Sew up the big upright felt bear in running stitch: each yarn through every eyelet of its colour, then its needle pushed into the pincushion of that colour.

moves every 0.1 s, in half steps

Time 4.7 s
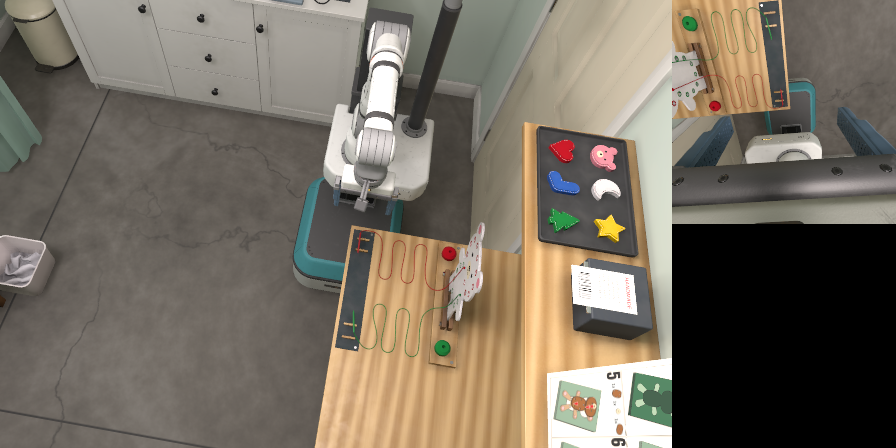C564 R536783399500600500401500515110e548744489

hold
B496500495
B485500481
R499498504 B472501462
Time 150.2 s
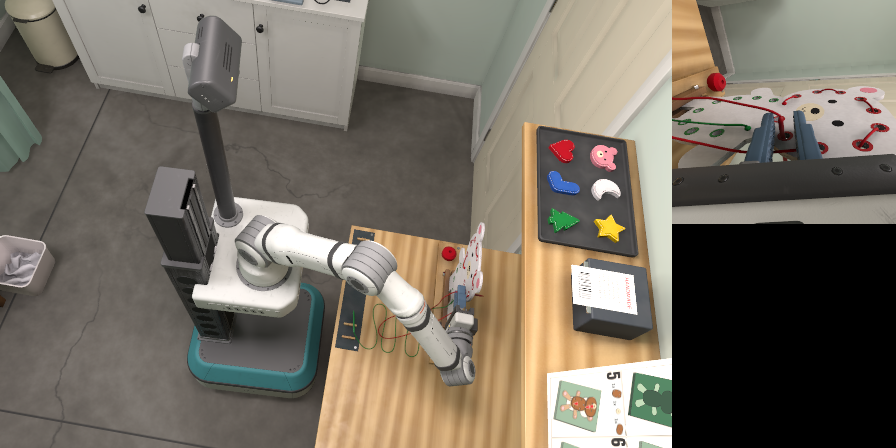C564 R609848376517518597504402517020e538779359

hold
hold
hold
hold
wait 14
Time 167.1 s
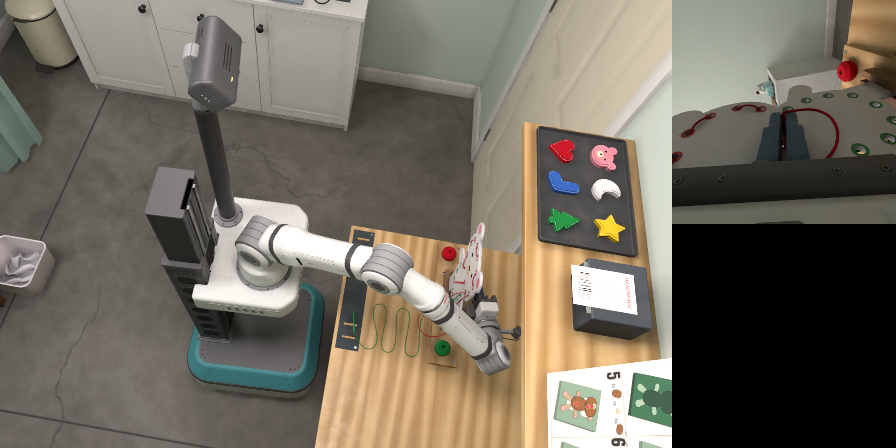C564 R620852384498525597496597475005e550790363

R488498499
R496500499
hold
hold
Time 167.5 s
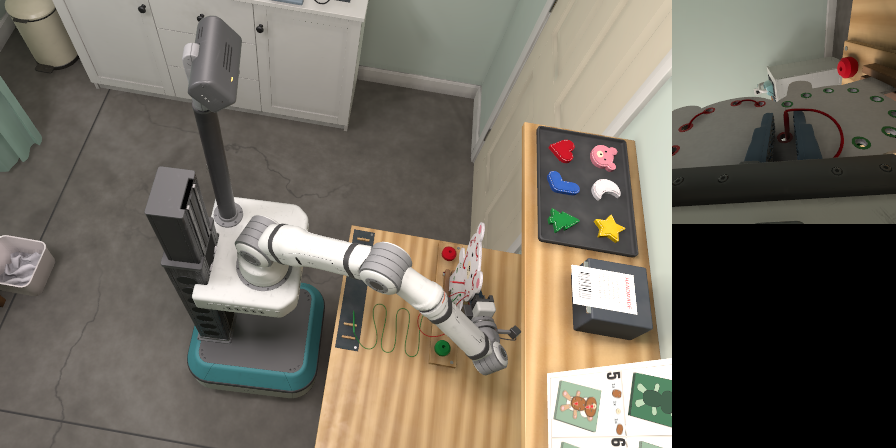C564 R619852384498525597496597475020e549789363

R499496490
R500492478
R501488460
R501486445500502500511
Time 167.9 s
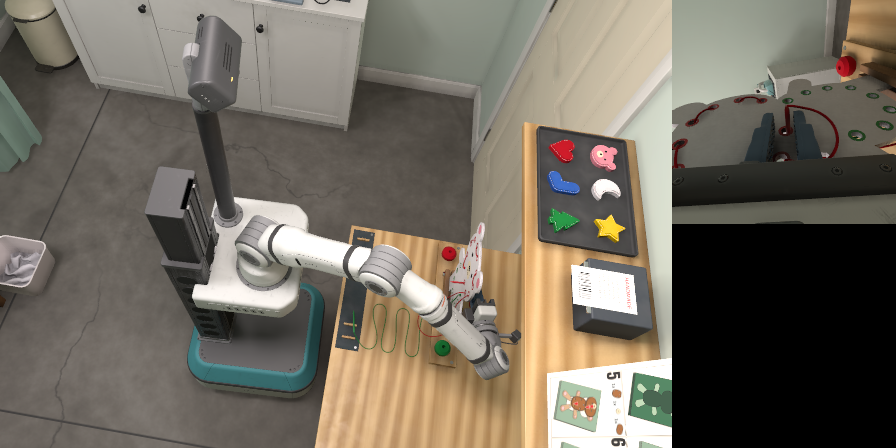C564 R619851380498525597496597475020e549790361

R498488438
R495490439506504499500
R490500443514508497500
R479512448523514494500
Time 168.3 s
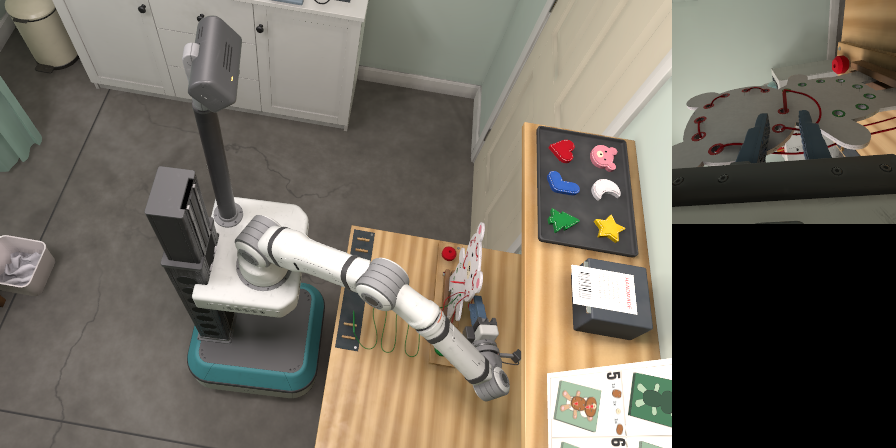C564 R618849367502521598496598479031e547794354

R469516460526516493500
R460512473525516495500
R453504495519514496500
R450500517514514497500
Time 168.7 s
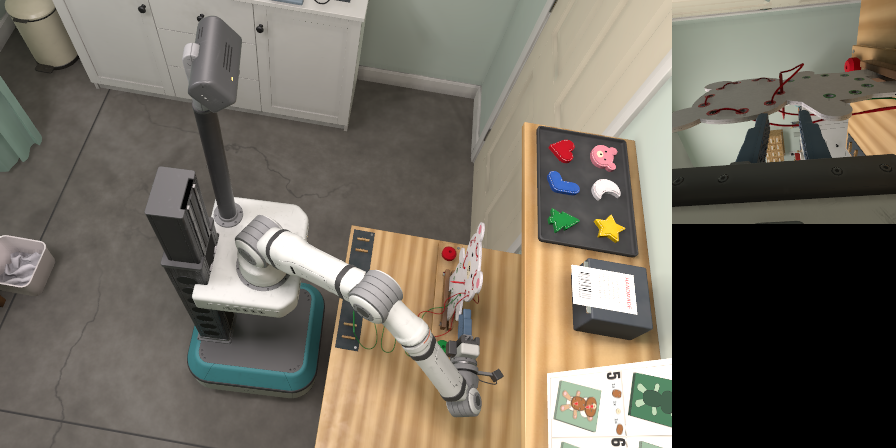C564 R610852361514504599499600496031e543794349

R456498545507510497500
R464500565503506499500
R473502573500506500500
R478502569
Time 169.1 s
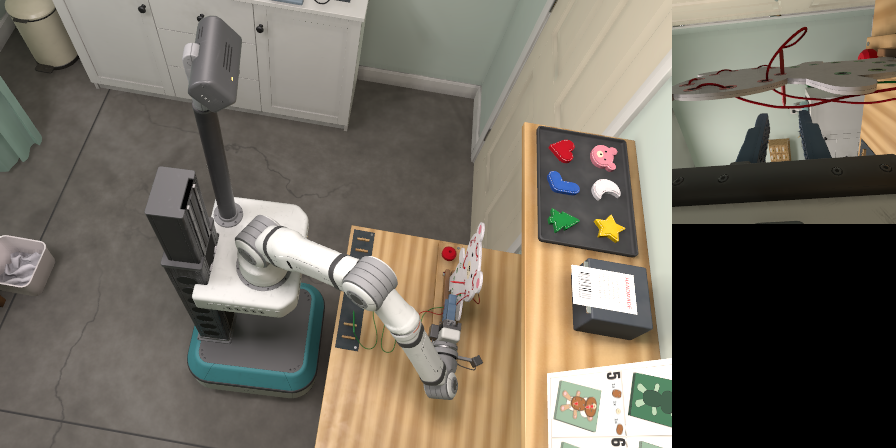C564 R602852373520500598500600500031e539784354

R486500550500502500500
R495500533
R500500514
hold
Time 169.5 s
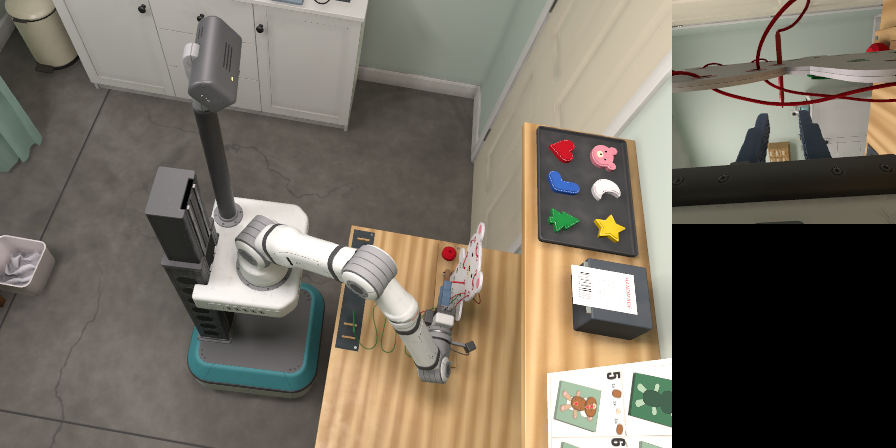C564 R601852381522500598500600500031e539781357

hold
hold
hold
hold
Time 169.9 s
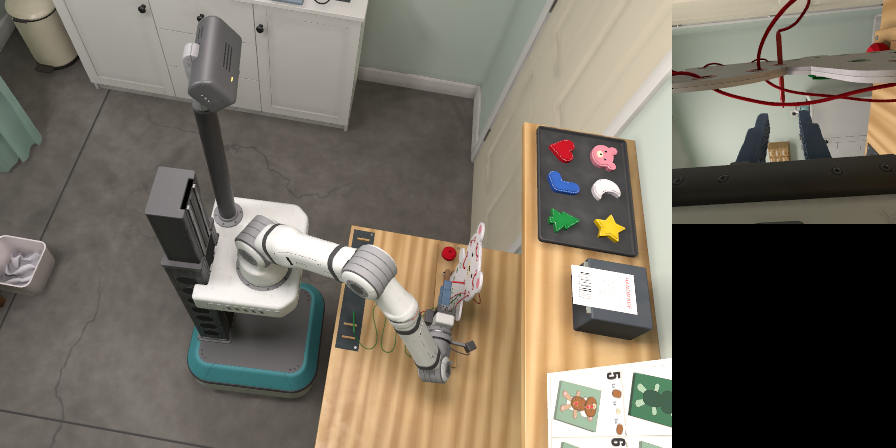C564 R601852381521500598500600500031e539781357

hold
hold
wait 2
R503500509
R509500518501502503500
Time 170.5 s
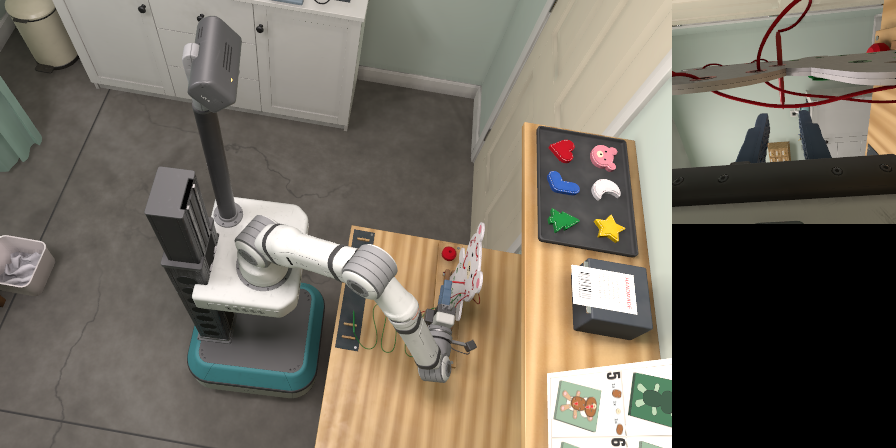C564 R601852382521500598500600500031e539781358

R522500522
R531500518501500503497
R532500509
R525500502499500502497
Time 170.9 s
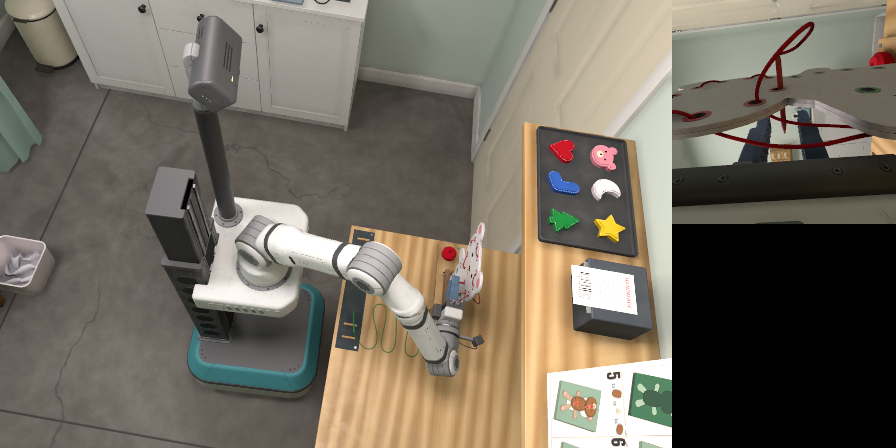C564 R607852385521500598498600500026e541782360

R516500498
R506500499500500500497
hold
R498498499500500500497
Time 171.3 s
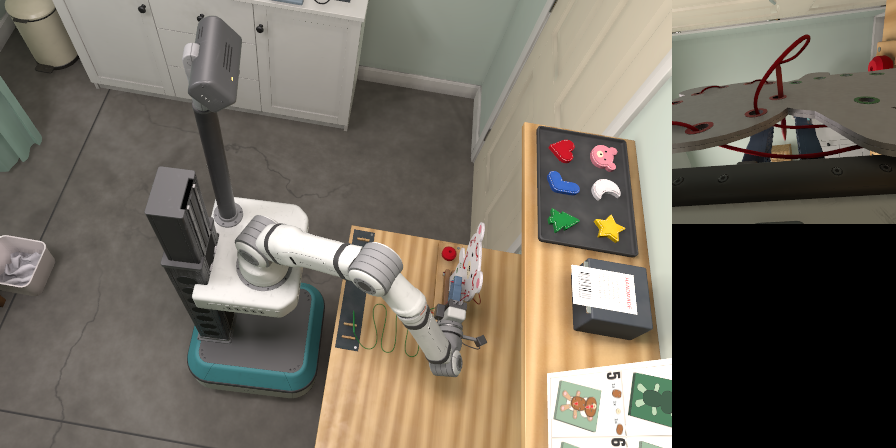C564 R608852385521500598497600500020e542783360

hold
R500500500500500500497
hold
R500500500500500500497
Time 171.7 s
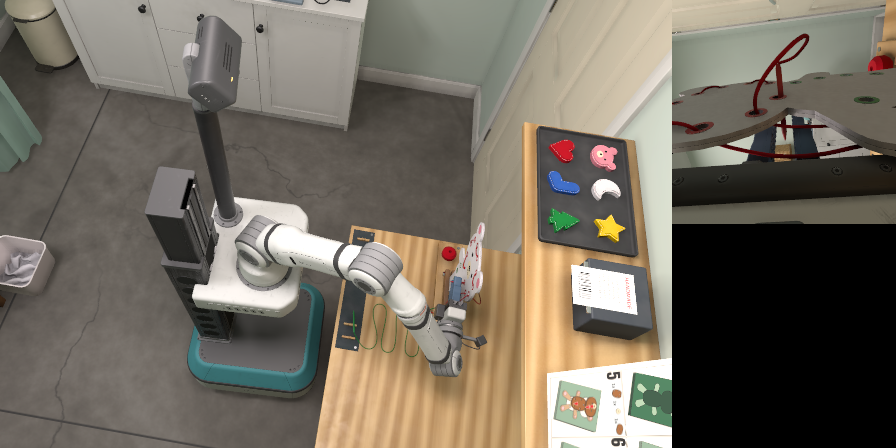C564 R608852385521500598497600500014e542783360

hold
R500500500500500500497
hold
R500500500500500500497
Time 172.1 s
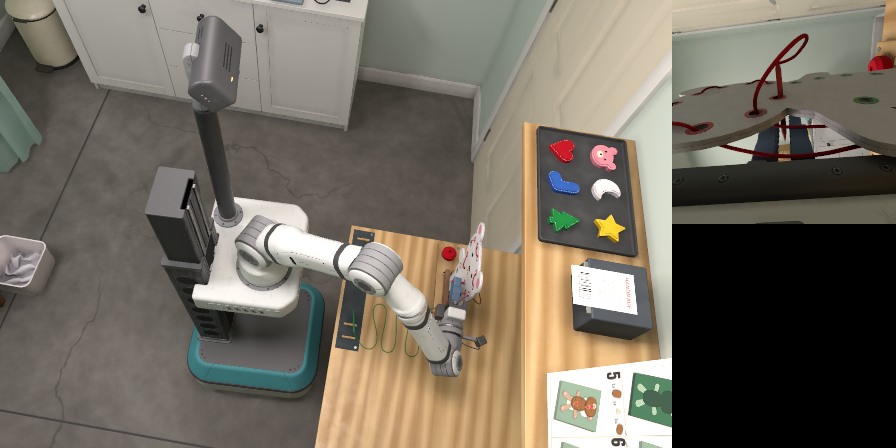C564 R608852385521500598497600500007e542783360

hold
R500498500500500500497
hold
R497500501
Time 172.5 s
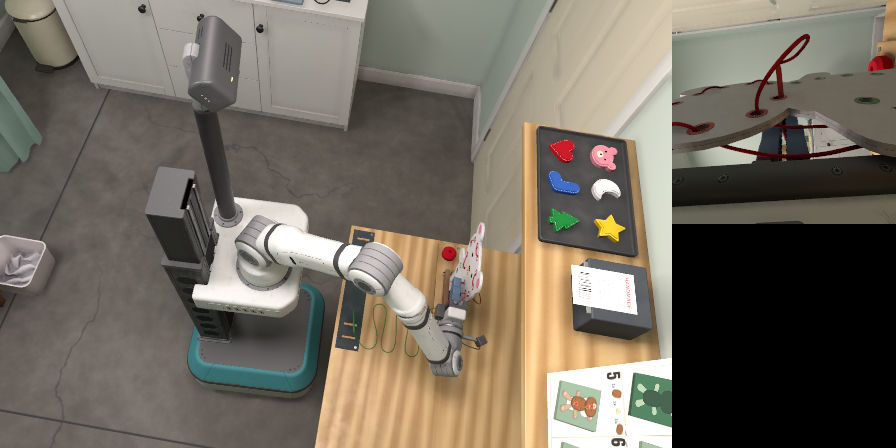C564 R608852385521500598497600500005e542783360

R489500502501498498508
R481498504501496498500
R470498509499488497500
R461496515498482496500
